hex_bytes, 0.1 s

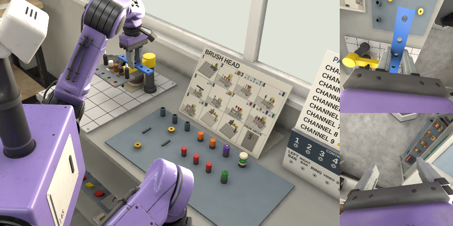R -4 668 402, 0 100 0, 3 0 100, 94. L -128 705 1222, 1 100 0, -72 1 -70, 28. Base. Camera 1001, 0 61 79, 100 0 0

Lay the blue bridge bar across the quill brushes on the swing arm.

8008008008008008000006D77E37E37F0803811FFF800800800
